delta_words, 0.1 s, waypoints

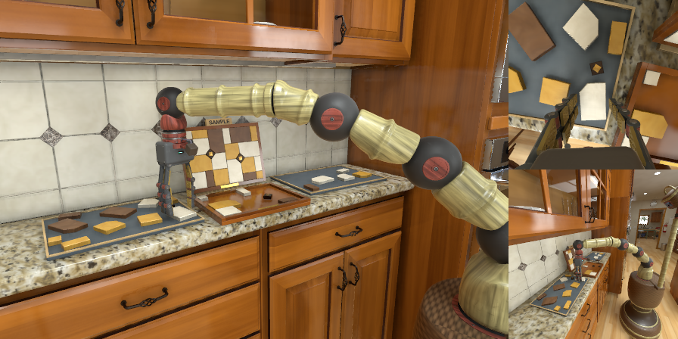R -215 309 889, 0 100 0, 69 0 73, 64. Base. Camera 351, 0 23 97, 100 2 0

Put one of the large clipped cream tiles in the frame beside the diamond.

R down 5 cw 1 B501501500
